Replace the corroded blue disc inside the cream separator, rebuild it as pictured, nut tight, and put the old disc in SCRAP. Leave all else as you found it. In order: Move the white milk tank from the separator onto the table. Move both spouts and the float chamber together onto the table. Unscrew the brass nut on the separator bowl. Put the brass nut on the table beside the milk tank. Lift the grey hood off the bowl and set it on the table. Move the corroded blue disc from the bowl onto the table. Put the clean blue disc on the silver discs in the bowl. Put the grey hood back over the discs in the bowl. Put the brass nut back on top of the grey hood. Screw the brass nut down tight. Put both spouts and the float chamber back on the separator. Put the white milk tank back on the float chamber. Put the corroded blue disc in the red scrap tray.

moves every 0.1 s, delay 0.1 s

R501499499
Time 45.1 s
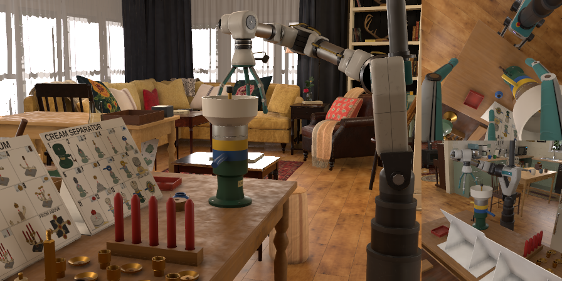C509 R527546713500600500473500404175t500404700i583548700m417548700e589485775

R501496499
R502490498e500501501
R502482498e500498501
R502474498e500492500
R501468498501500501500e500485498
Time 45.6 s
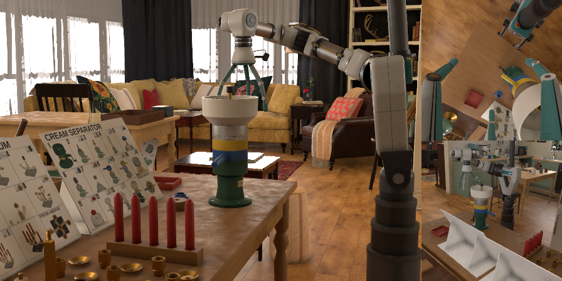C509 R527543713500600500473500404175t500404700i583548700m417548700e589485775

R501466498e501482498
R500468498e502481498
R500472499500500500500e502483499
R500475499e502483499
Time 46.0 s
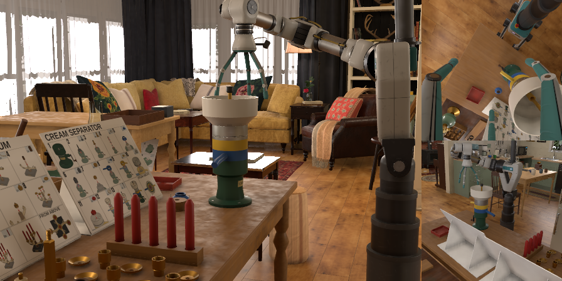C509 R528531713499600500473500404175t500404700i583548700m417548700e589477774

R500475499e502483499
R501478499e502485500
R501477498e501484500
R500475498e500483499
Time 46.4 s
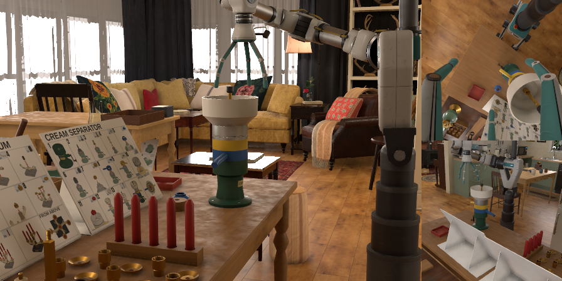C509 R527524713499600500473500404175t500404700i583548700m417548700e589472773

R500473498e500482499
R500475499e500484500
R501480499e500486501
R501487499e499494501
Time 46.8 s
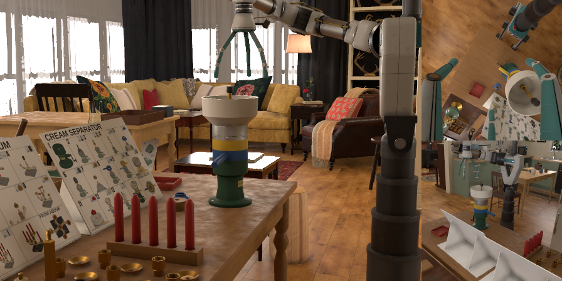C509 R527515713499600500473500404175t500404700i583548700m417548700e588466773

hold
R500498499500500499500
hold
hold
